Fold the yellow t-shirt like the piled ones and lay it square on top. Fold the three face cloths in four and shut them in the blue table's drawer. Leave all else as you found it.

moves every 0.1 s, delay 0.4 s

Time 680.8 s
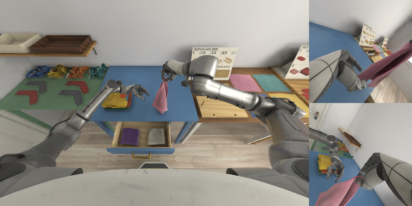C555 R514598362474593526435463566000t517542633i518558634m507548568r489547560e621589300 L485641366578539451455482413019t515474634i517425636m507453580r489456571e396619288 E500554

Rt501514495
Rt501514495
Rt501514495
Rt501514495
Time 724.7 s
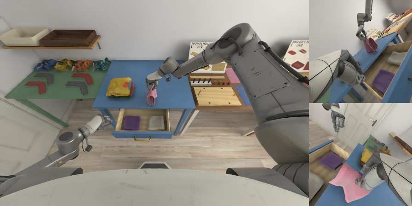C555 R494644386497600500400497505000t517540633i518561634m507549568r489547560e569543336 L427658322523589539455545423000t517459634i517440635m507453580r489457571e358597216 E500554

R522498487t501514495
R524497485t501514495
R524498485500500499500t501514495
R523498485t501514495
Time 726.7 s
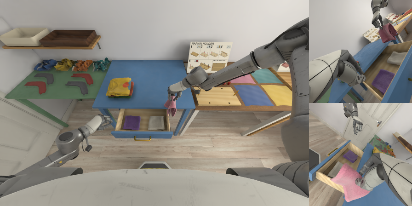C555 R533644359500600500400500504000t517540633i518561634m507549568r489547560e606533323 L427658323523589539455545423000t517459634i517440635m507453580r489457571e358597216 E500554

R517508484500499500500t501514495
R512514486t501514495
R507520490t501514495
R503524494t501514495
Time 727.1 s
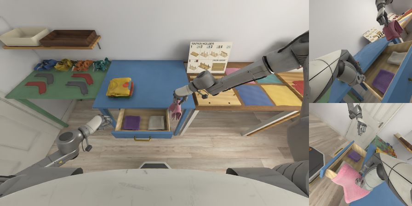C555 R541645352500600500400500502000t517540633i518561634m507549568r489547560e614533318 L427658323523589539455545423000t517459634i517440635m507453580r489457571e358597216 E500554

R500525497500499500500t501514495
R500525498t501514495
R498524498500500499500t501514495
R494523498500500497500t501514495
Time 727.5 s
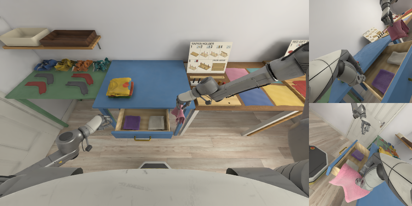C555 R545652347500600500400500502000t517540633i518561634m507549568r489547560e618538315 L427658323523589539455545423000t517459634i517440635m507453580r489457571e358597216 E500554

R488520499501500496500t501514495
R481516499501500495500t501514495
R477512499500500495500t501514495
R475510499500500496500t501514495
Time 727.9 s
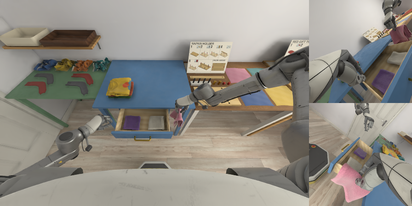C555 R545663346501600499400501501000t517540633i518561634m507549568r489547560e617547317 L427658323523589539455545423000t517459634i517440635m507453580r489457571e358597216 E500554

R475509499501500496500t501514495
R476509499501500496500t501514495
R476510500500500495500t501514495
R477512500500500494500t501514495
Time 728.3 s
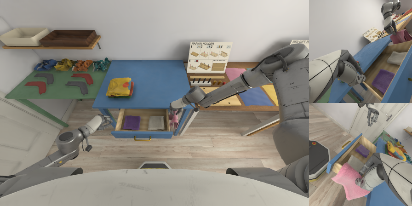C555 R537670346508600499400508501000t517540633i518561634m507549568r489547560e608551323 L427658323523589539455545423000t517459634i517440635m507453580r489457571e358597216 E500554

R476512499500500494500t501514495
R477512499501500494500t501514495
R476512499501500494500t501514495
R477513499501500493500t501514495
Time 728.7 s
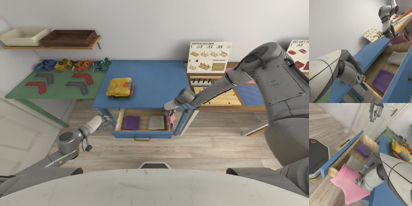C555 R526675347514599499401514501000t517540633i518560634m507549568r489547560e596553329 L427658323523589539455545423000t517459634i517440635m507453580r489457571e358597216 E500554

R482509499500500494500t501514495
R491503500t501514495
Rt501514495
Rt501514495
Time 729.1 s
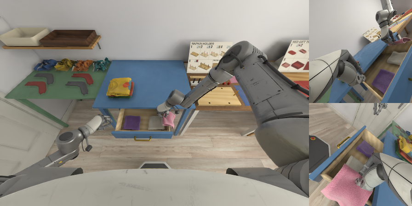C555 R517681347523597499403523501000t517540633i518560634m507549568r489547560e579554334 L427658323523589539455545423000t517459634i517440635m507453580r489457571e358597216 E500554

Rt501514495
Rt501514495
Rt501514495
R500500499t501514495
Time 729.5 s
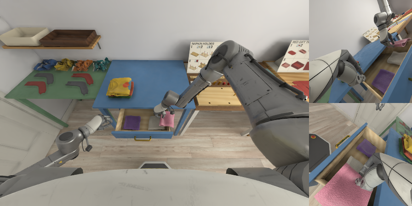C555 R514682347528596499404528501000t517540633i518560634m507549568r489547560e569554336 L427658323523589539455545423000t517459634i517440635m507453580r489457571e359597216 E500554

Rt501514495
Rt501514495
Rt501514495
Rt501514495
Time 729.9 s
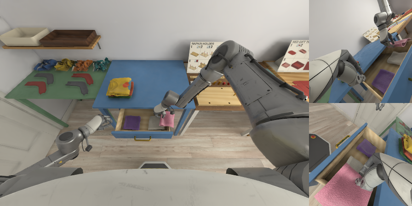C555 R513682347527596499404527501000t517540633i518560634m507549568r489547560e569554336 L427658323523589539455545423000t517459634i517440635m507453580r489457571e358597216 E500554

Rt501514495
R500499500t501514495
R497502500500500499500t501514495
R493506499501500498500t501514495
R490508499501500497500t501514495
R489509499500500497500t501514495
R488509499500500497500t501514495
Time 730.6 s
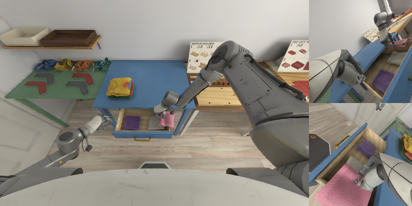C555 R513683347527596499404527501000t517540633i518560634m507549568r489547560e569554336 L427658323523589539455545423000t517459634i517440635m507453580r489457571e358597216 E500554

R489509499501499497500t501514495
R489509499501499497500t501514495
R489508500500500497500t501514495
R489508500500500496500t501514495e470503496
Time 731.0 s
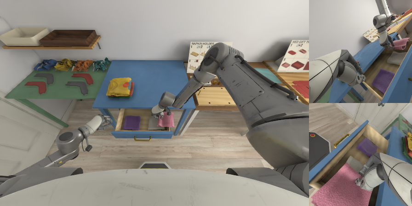C555 R510686347531595499405531501000t517540633i518560634m507549568r489547560e561556336 L427658323523589539455545423000t517459634i517440635m507453580r489457571e358597216 E500554

R489509499500500496500t501514495e471503496
R490510498501500495500t501514495e472506495
R490509498501500495500t501514495e470504493 L501499499
R489508499501499495500t501514495e469506492
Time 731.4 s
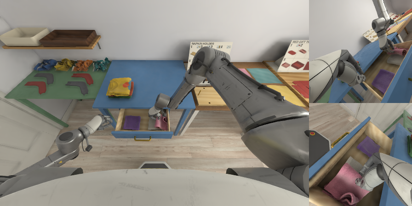C555 R505690347535594500406535501000t517540633i518560634m507549568r489547560e551558336 L427658323523589539455545423000t517459634i517440635m507453580r489457571e358597216 E500554

R489508499501499496500t501514495e469506491
R489509499501500495500t501514495e471509490
R489508500501500495500t501514495e474511490
R488508497500500495500t501514495e481515491
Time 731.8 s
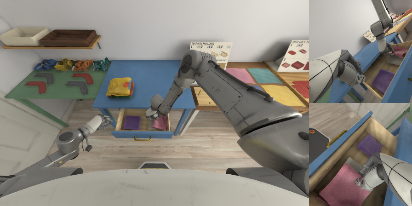C555 R500695347541591499409541501000t517540633i518560634m507549568r489547560e539560334 L427658323523589539455545423000t517459634i517440635m507453580r489457571e358597216 E500554

R487507498500500495500t501514495e492517493
R491504498t501514495e499513496
Rt501514495e502507499
R500499499t501514495
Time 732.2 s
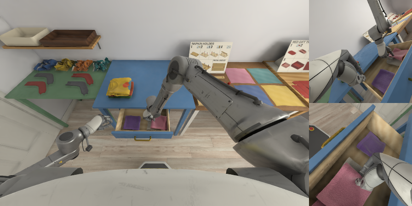C555 R495698347547588500412547501000t517540633i518560634m507549568r489547560e527563330 L427658323523589539455545423000t517459634i517440635m507453580r489457571e359597216 E500554

Rt501514495
Rt501514495
Rt501514495
Rt501514495
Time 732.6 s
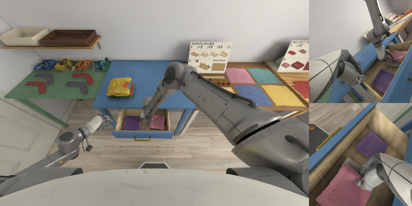C555 R492701347551586500414551500000t517540633i518560634m507549568r489547560e526567329 L427658323523589539455545423000t517459634i517440635m507453580r489457571e359597216 E500554

R502499498t501514495
Rt501514495
Rt501514495
Rt501514495
Rt501514495
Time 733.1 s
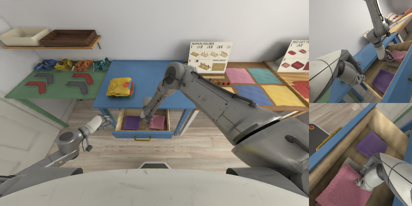C555 R492701347551586500414551501000t517540633i518560634m507549568r489547560e526568329 L427658323523589539455545423000t517459634i517440635m507453580r489457571e359597216 E500554

Rt501514495
Rt501514495
R500498499t501514495e505503501
Rt501514495e508506502
R500499498t501513496i502488496e509507502
Rt500508498i501493498m500499503r500498503e508508502
R500499498t499500500i499502501m500497506r500499506
R500498499t499495500i499507501m500500508r500497509e505505501
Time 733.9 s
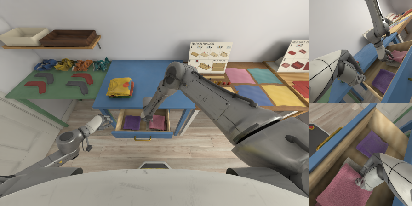C555 R492700347551586500414551500000t517540633i518560634m507549568r489547560e526567329 L427658323523589539455545423000t517459634i517440635m507453580r489457571e359597216 E500554

R499498499t499496500m500500506r500498508e508506501
Rt499493501i499508501m500500503e509507501
R500499499t499497500i499503500m499500502e507508501
Rt499496500i499504500m499500502e506508501
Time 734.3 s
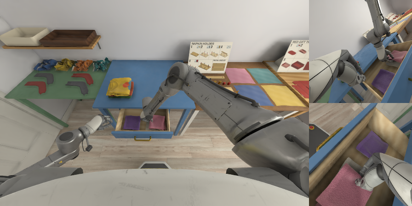C555 R491700347551586500414551500000t517538634i517561635m507547572r489545565e529569329 L427658323523589539455545423000t517459634i517440635m507453580r489457571e359597216 E500554

R499498498t500499500i500501500m500500502e506505500
R499498498t499496500i500504500m500500502e506506500
Rt500498500i500502500m500500502e506507500
R499498499t499495500i500505500e505507500
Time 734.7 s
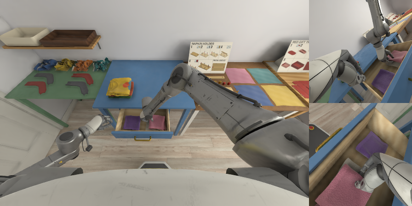C555 R491700347551586500414551500009t516532634i516569635m507547577r489543571e532571330 L427658323523589539455545423000t517459634i517440635m507453580r489457571e359597216 E500554

R498496499t500498500i500502500e504505500
R496494499t500496500i500504500e504504500
R496493499500500499500t500499500i500502500e503503500
R495491499t500497500i500503500e503500500
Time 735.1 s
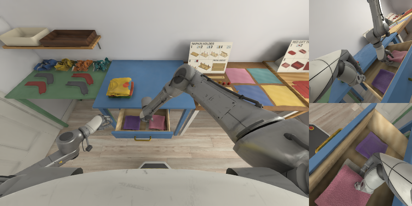C555 R490700347551586500414551501014t515529634i517572635m507547580r489543571e535573330 L427658323523589539455545423000t517459634i517440635m507453580r489457571e359597216 E500554

R496491498e503501501
R496490499i500502500e503501501
R496492499t500499500e504501500
Rt500499500
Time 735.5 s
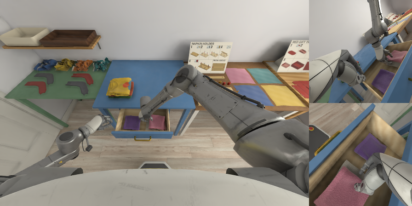C555 R488698347552586500414552500019t515526634i517575635m507547580r489543571e537574330 L427658323523589539455545423000t517459634i517440635m507453580r489457571e359597216 E500554

R500498499
Ri499500500
hold
R502495499501500501500t500499500i500501500 L502500496501500500500
